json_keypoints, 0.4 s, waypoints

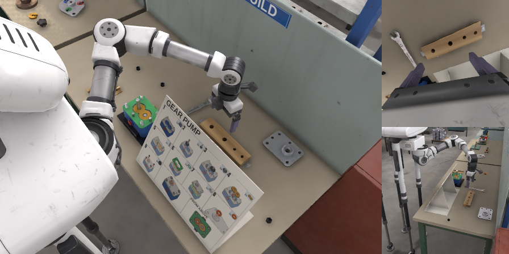R 694 -19 149, 0 0 -100, -17 -99 0, 110. Base. Camera 184 -417 998, 38 42 -82, 77 -63 3
{"arm": {"points": [693.9, -18.3, 269.5, 704.8, 45.2, 149.3, 682.9, -82.4, 149.6]}, "base": [0.0, 0.0, 0.000]}

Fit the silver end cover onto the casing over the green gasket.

{"arm": {"points": [694.1, -17.9, 269.2, 704.9, 45.5, 149.0, 683.1, -82.2, 149.5]}, "base": [19.3, -71.7, 0.000]}
